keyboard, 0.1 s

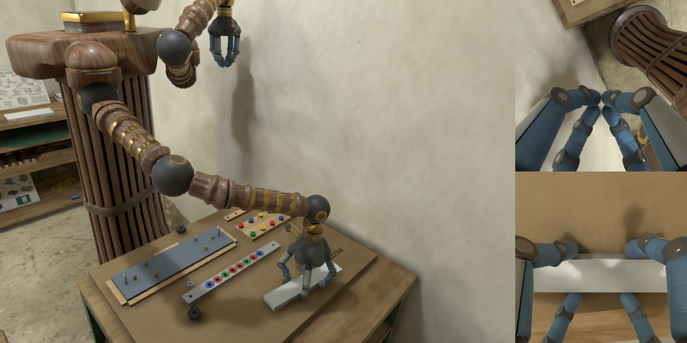R 194 817 805, 0 100 0, 99 0 -17, 91, tips 0 -55 179, 56 0 179, 0 55 179, -56 0 179. L -129 245 1450, 0 100 0, -38 0 -92, 10, tips 0 14 179, 14 0 178, 0 -15 179, -14 1 178. Base. Camera 867, 2 46 89, 100 -4 0

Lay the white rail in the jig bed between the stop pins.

R> f2 x10 thumb 0 1 0 index -1 0 0 middle 0 -2 0 ring 1 0 0 L> x1
